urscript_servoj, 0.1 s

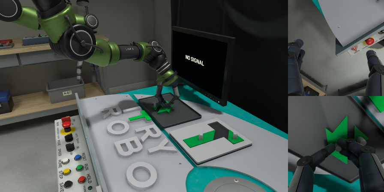R joints 25 16 64 -40 -70 -99, 504 -487 33, 0 0 -100, 8 100 0, 4, tips 0 -9 144, 12 10 146, -12 13 147. L joints -29 42 39 20 -116 32, 545 -77 134, 0 0 -100, -100 0 0, 126, tips 0 75 145, 12 -74 147, -12 -74 147. Torso joints 769. Camera -307 -676 459, 85 31 -42, 32 -95 -5
servoj([0.4279, 0.2753, 1.1245, -0.6982, -1.2171, -1.7262]) # right
rq_move(247) # right
set_thumb([0.000, -0.009, 0.144]) # right
set_index([0.012, 0.010, 0.146]) # right
set_middle([-0.012, 0.013, 0.147]) # right
servoj([-0.5090, 0.7307, 0.6788, 0.3537, -2.0167, 0.5626]) # left
rq_move(0) # left
set_thumb([0.000, 0.075, 0.145]) # left
set_index([0.012, -0.074, 0.147]) # left
set_middle([-0.012, -0.074, 0.147]) # left
set_torso([0.769])

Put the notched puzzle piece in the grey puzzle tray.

servoj([0.4278, 0.2750, 1.1219, -0.6988, -1.2155, -1.7246]) # right
set_thumb([0.000, -0.010, 0.144]) # right
set_index([0.012, 0.011, 0.146]) # right
set_middle([-0.012, 0.014, 0.147]) # right
